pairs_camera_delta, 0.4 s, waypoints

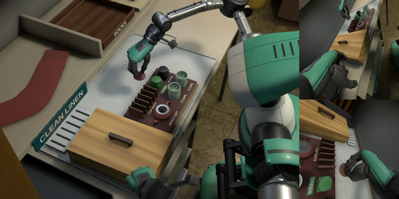R -40 -109 1341, -3 65 76, -84 40 -37, 6, tips 15 36 124, 24 57 125, 6 56 125, -10 41 57, -21 41 51. L -5 266 971, 1 65 76, 34 71 -61, 48, tips 15 -4 124, 15 -89 125, 6 -44 74, -10 -40 66, -22 -39 60. Base. Camera 1866, 0 -65 -76

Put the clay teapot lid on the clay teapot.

R: position x=+52 y=+62 z=-61 rotation rx=+0.0 ry=+0.4 rz=-0.4 grip=-6 thumb thumb_x=+1 thumb_y=+9 thumb_z=-3 index index_x=-1 index_y=-5 index_z=-2 middle middle_x=+0 middle_y=-4 middle_z=-2 ring ring_x=+0 ring_y=+1 ring_z=-1 little little_x=+0 little_y=+0 little_z=+0 | L: position x=+0 y=+0 z=+0 grip=-1 thumb thumb_x=+0 thumb_y=+0 thumb_z=+0 index index_x=+0 index_y=+0 index_z=+0 middle middle_x=+0 middle_y=+0 middle_z=+0 ring ring_x=+0 ring_y=+0 ring_z=+0 little little_x=+0 little_y=+0 little_z=+0 | base forward=+0 left=+0 turn_left=+0.0
